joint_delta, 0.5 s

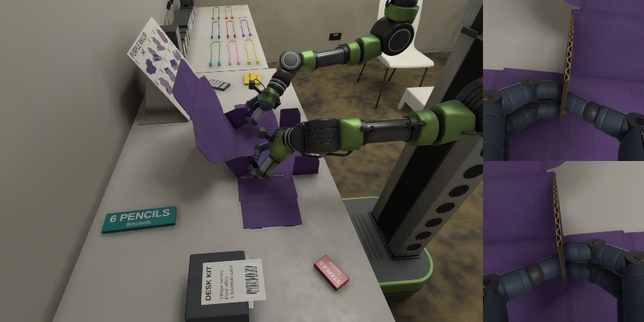R joints -5 -5 90 50 -51 58, 579 -119 38, 70 0 -72, 0 -100 0, 0, tips 0 -7 126, 12 7 129, -12 7 131. L joints -4 -5 90 50 -51 57, 579 124 38, 70 0 -71, 0 -100 0, 0, tips 0 6 127, 12 -8 129, -12 -8 131. Torso joints 748. Base. Camera 620 660 571, -2 -73 -68, -100 6 -3

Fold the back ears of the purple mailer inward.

R515508452545479420500t500512493i500487493m500485489 L479473490499562518500t500487491i500514493m500513491 B500500500
